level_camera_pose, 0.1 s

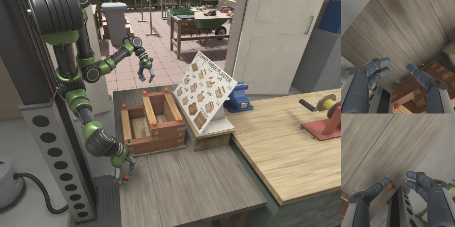R -181 730 553, 10 99 -13, -52 -6 -85, 35, tips 0 -27 145, 12 26 146, -12 26 146. L -155 633 1261, 0 100 -1, 86 0 -52, 35, tips 0 27 145, 12 -25 146, -12 -26 146. Base. Camera 1626, 0 59 81, 100 -1 0
R455683388510599487448494415035t500500500i500500500m500500500 L461658565500600499586500448035t500500500i500500500m500500500 B500500500

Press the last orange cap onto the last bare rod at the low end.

R452686397514598490449499414036
